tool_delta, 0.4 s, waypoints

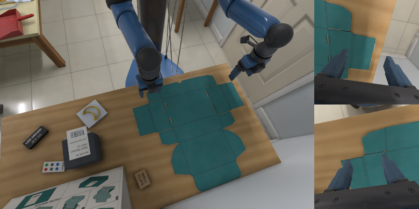R 2 608 289, 2 100 0, 95 -2 31, 64. L 414 584 374, 2 100 -2, 96 -2 28, 80. Base. Camera 699, 5 93 35, 100 -6 0

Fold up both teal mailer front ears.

R515485535502501500436 L555472553502503497431 B500500500
